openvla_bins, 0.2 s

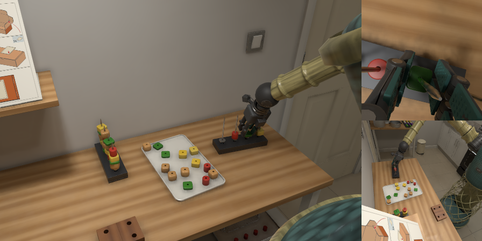R 271 34 1291, -13 53 84, 96 -15 25, 32. Base. Camera 814, 1 -83 -55

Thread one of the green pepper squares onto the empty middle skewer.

128 129 130 128 128 128 69 128 128 128
